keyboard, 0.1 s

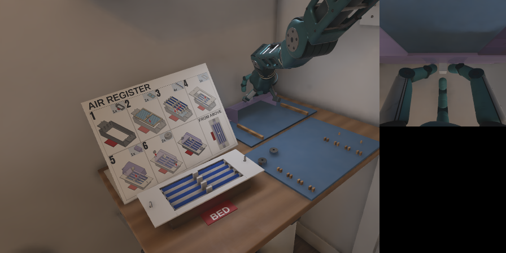R 183 443 1003, -40 71 58, -92 -36 -19, 28, tips 0 -22 152, 19 11 152, -19 11 152. Base. Camera 525, -6 49 87, 99 12 0

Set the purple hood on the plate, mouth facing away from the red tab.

> x2 thumb 0 2 0 index -2 -1 0 middle 2 -1 0
